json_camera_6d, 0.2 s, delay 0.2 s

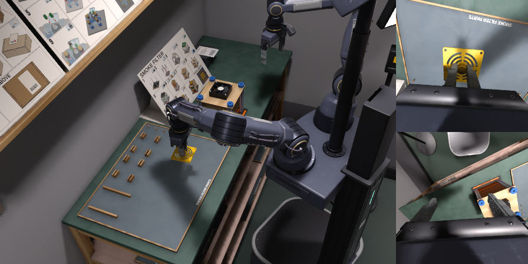R 312 -323 1757, 7 71 70, -69 54 -49, 110. L -58 75 1660, 6 71 70, -32 68 -66, 18. Base. Camera 1345, -7 -71 -70
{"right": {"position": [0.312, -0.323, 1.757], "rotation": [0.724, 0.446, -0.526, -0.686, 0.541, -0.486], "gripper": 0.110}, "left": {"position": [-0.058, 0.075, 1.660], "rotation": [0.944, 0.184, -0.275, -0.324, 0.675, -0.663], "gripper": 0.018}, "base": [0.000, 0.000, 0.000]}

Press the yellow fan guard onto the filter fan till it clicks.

{"right": {"position": [0.313, -0.323, 1.758], "rotation": [0.724, 0.447, -0.526, -0.687, 0.541, -0.486], "gripper": 0.110}, "left": {"position": [-0.016, -0.013, 1.701], "rotation": [0.937, 0.197, -0.290, -0.344, 0.674, -0.654], "gripper": 0.000}, "base": [0.000, 0.000, 0.001]}
